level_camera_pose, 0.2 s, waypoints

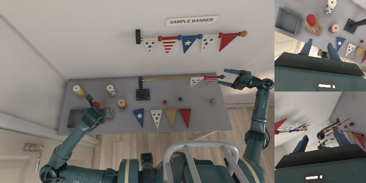R 463 775 441, -94 9 33, 1 97 -26, 85. L -221 747 225, -7 94 35, 98 0 21, 52. Base. Camera 990, -5 91 42, 100 5 0
R616694360406509533501597474085 L445687306493594535598500521052 B500500500

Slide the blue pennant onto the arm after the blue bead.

R615694358406509534500597474085 B499500500
